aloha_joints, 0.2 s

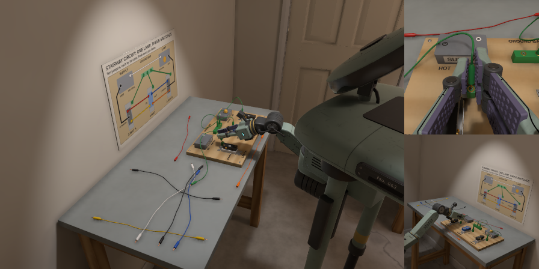R joints 84 53 -70 135 -115 64 7, 730 -23 75, 77 46 -44, 51 -86 0, 7. Torso joints 618. Base. Camera -180 715 823, 69 -48 -54, -58 -81 -2
[1.462, 0.930, -1.227, 2.350, -2.004, 1.119, 0.114, 0.06, 0.618, 0.000, 0.000, 0.000]

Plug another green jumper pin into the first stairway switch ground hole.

[1.475, 0.932, -1.227, 2.358, -1.992, 1.133, 0.113, 0.00, 0.618, 0.000, 0.000, 0.000]
